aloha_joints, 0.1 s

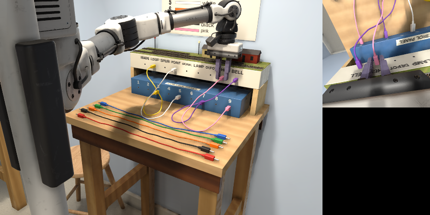R joints -23 97 83 65 -93 -99 -43, 868 -106 131, 1 0 -100, 0 100 0, 20. Torso joints 629. Base. Camera -59 -447 407, 77 50 -38, 55 -84 1
[-0.405, 1.689, 1.452, 1.139, -1.624, -1.725, -0.749, 0.18, 0.629, 0.000, 0.000, 0.000]

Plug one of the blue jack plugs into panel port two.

[-0.422, 1.695, 1.444, 1.168, -1.628, -1.730, -0.776, 0.18, 0.629, 0.000, 0.000, 0.000]
